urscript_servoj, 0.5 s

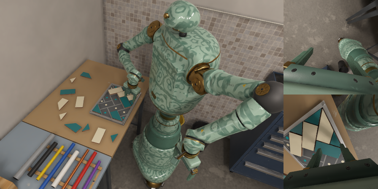R joints 40 41 -86 132 75 -120 -83, 235 -159 861, 6 -10 -99, -52 85 -12, 59. L joints 2 126 -46 138 93 -37 46, 212 441 997, 0 0 -100, -1 -100 0, 110. Torso joints 406. Base. Camera 599 713 1808, -33 -64 -69, -92 39 8
servoj([0.6895, 0.7231, -1.5083, 2.3003, 1.3089, -2.1015, -1.4446]) # right
rq_move(119) # right
servoj([0.0277, 2.1959, -0.8077, 2.4031, 1.6197, -0.6469, 0.7948]) # left
rq_move(0) # left
set_torso([0.406])
set_base([0.000, 0.000, 0.0000])

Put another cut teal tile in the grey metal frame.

servoj([0.6923, 0.7356, -1.3440, 2.1714, 1.4435, -2.0657, -0.8467]) # right
servoj([0.0289, 2.1975, -0.8083, 2.4042, 1.6207, -0.6464, 0.7939]) # left
set_base([0.000, 0.000, -0.0002])
